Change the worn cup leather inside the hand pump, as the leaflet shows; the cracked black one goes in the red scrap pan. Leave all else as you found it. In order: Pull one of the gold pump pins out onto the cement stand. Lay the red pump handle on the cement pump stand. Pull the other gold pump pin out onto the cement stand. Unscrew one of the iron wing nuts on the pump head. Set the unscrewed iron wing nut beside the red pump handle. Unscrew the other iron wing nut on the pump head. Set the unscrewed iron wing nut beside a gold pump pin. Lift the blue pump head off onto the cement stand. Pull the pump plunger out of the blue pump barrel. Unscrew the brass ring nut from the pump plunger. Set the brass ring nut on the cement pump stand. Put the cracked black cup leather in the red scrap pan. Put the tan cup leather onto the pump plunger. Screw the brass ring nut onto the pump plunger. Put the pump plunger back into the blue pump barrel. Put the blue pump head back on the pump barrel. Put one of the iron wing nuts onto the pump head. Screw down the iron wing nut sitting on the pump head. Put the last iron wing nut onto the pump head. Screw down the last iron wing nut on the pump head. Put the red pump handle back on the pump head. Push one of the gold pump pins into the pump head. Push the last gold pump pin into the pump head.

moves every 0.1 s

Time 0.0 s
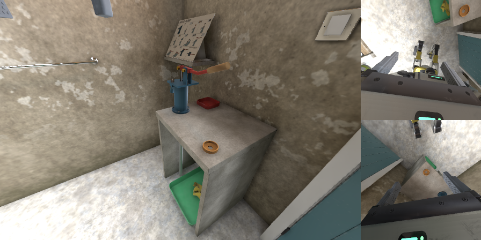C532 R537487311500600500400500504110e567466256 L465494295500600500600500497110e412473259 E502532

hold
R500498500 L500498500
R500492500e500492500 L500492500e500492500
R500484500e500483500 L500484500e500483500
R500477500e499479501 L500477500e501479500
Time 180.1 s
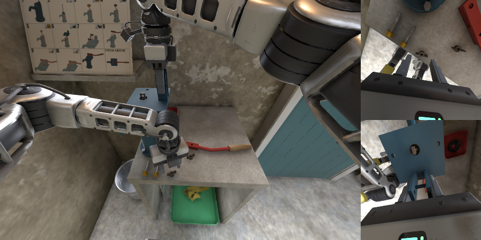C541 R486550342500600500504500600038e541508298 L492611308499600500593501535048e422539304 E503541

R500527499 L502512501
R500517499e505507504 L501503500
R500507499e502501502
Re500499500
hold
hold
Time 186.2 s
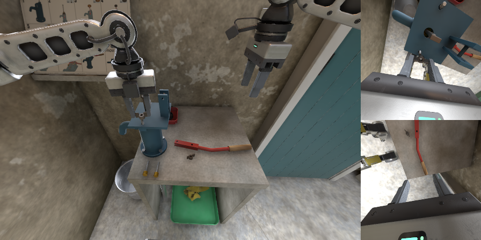C541 R551546337500600500504500600060e599509286 L470563327500600499599500516037e406520296 E503541

L498509503e499503500
L500506500501500500500e500501500
Le498502499
hold
hold
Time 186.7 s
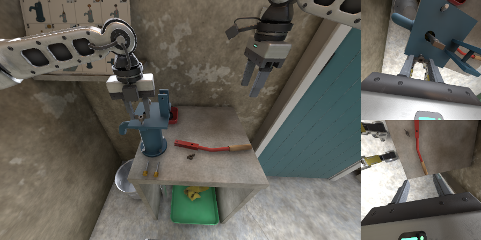C541 R551546337500600500504500600060e599509286 L469566329500600500599500514037e405521296 E503541

hold
R501501500500496500500 L501506500
R501502500500492500500 L501511500500504500500
R501504499500488500500 L500508500500523500500
R502505498500484500500 L500502500500539500511
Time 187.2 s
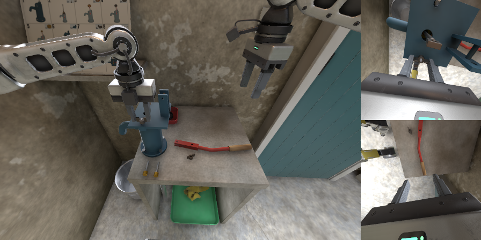C541 R552547336500600500489500599060e599510286 L469569329500600500600500491037e405523296 E503541

R502505498500482500500 L500501500500529500500
R502505499500481500500 L501500502
R502505499500481500500 L502497507500503500500
R502505498500481500500 L502496512500503500500
R502505498500481500500e503501498 L496497511
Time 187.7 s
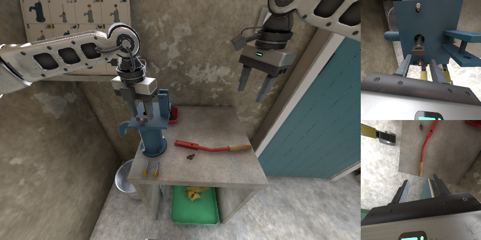C541 R553550335500600500454500589060e601513285 L469568332500600500596500471048e406523297 E503541

R502504499500481500500 L489499505
R502504499500481500500 L489500494500498500500
R502505499500482500500 L492500483500496500500
R502505498500482500500 L491500480500496500500
R501505498500481500500 L487500483500496500500
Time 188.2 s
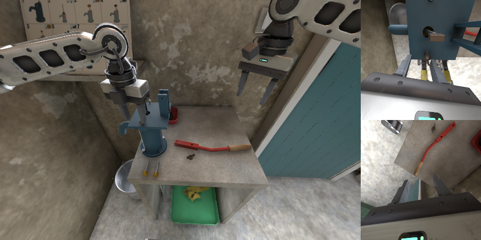C541 R554553335500600500425500567060e603515285 L464568326500600500597500476048e401523294 E503541

R502505498500481500500 L485500491500496500500
R502505499500481500500 L485501500499497500500
R502505499500481500500 L487501509499496501500
R501506499500482500500 L490501516500495501500
R500506499500482500500e502500499 L498500520500496500500e508496505
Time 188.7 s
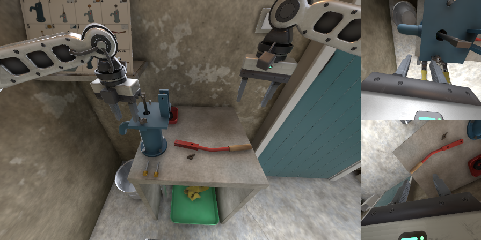C541 R555555334500600500408500539060e604517284 L458568328500600500598500483048e397524291 E503541

R500506499500481500500 L505500520500496500500
R500506500500481500500 L510500516501496500500
R500506500500481500500 L515501508501496500500
R500505499500481500500 L516500499500496500500
R500506499500482500500 L515500491500496500500
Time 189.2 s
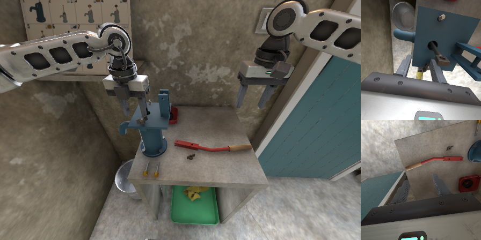C541 R555559334500600500400500499060e605519284 L464568334500600500600500491047e403523295 E503541

R501506499500482500500 L511500483500496500500
R501506499500481500500 L505500478500496500500
R500506499500481500500 L497500477500496499500
R500506499500481500500 L490500481500496499500
R499505499500481500500 L486500489499496500500
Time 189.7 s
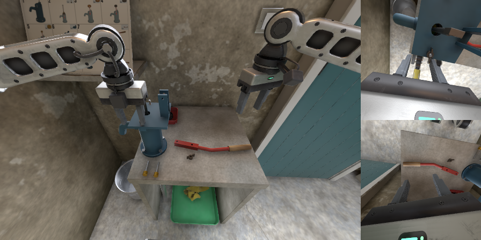C541 R555562333500600500407500463060e606521284 L463568324501600501600499499048e399523292 E503541

R500506499500482500500e501500499 L485500498499496500500
R500506499500483500500 L485500507500496501500
R499505499500484500500 L487500514500496501500
R500504500500488500500 L494500519500496500500
R500502501500493500500 L501501521500496500500
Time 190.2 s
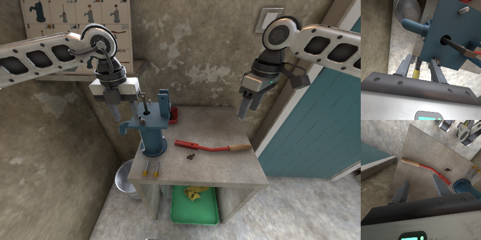C541 R555565333500600500420500440060e606522284 L458568328500600500600500505048e397524291 E503541

R500501501 L508501518500495500500
L513500510500496500500
R500500500500500500500 L515500501501496500500
L516500494501496500500
L514500485501496500500
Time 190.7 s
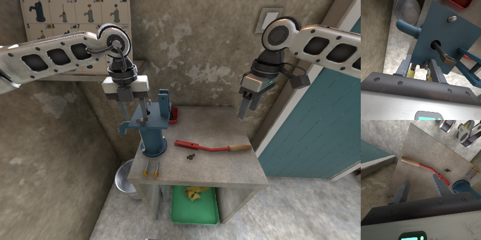C541 R555565333500600500422500438060e606522284 L464568331500600500599500514047e403523295 E503541

L509500479500496500500e496496497
L502500477500496499500
R500500499 L494500480500496500500
L488500488499497500500
L485500495499497500500
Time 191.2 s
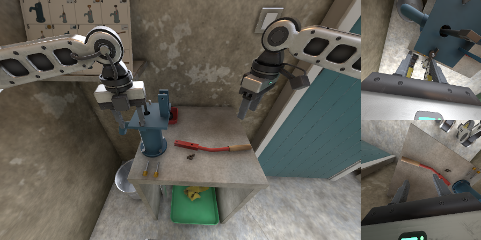C541 R555565333500600500422500438060e606523284 L463568322500600500598500521048e398523291 E503541

L483500504500496500500
L485500512500495500500
L491500518500496501500
L496500521500496501500
L504501519500495500500
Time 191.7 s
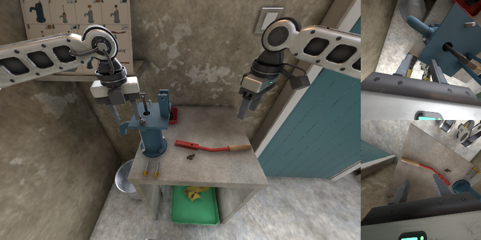C541 R555565333500600500422500438060e606523284 L458568330500600500596500529048e397524290 E503541

L511501512500496500500
L515500503501496500500
L517500496501496500500
L517500488500496500500
L513500482500496500500
